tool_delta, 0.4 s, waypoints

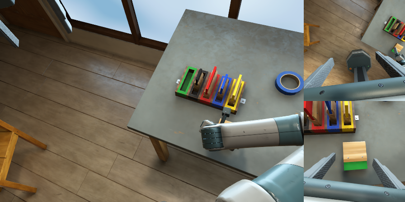R 154 954 328, 27 89 36, 81 -1 -59, 114. L -339 427 426, 0 100 0, 98 0 21, 128. Camera 1837, -12 88 45, 99 14 0

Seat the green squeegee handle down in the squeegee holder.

R469513524513523481500 L500500500500500500500
